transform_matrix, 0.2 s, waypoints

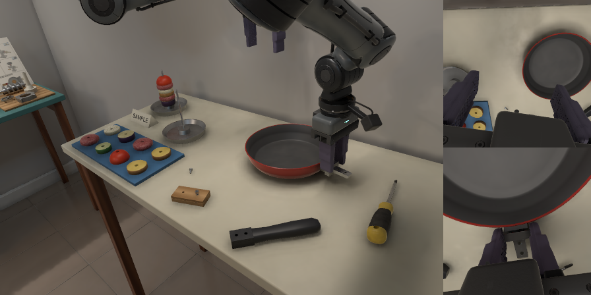R 493 -277 50, 1 0 -100, 100 7 1, 32. L 534 -14 262, 0 0 -100, 0 -100 0, 94. Base. Camera -15 -672 475, 43 74 -51, 82 -56 -12
right matrix: -0.067 0.998 0.005 0.493 0.998 0.067 0.003 -0.277 0.003 0.005 -1.000 0.050; gripper: 0.032
left matrix: 1.000 0.000 0.000 0.534 0.000 -1.000 0.000 -0.014 0.000 0.000 -1.000 0.262; gripper: 0.094
base: 0.000 0.000 0.000

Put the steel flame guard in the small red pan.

right gripper: 0.048
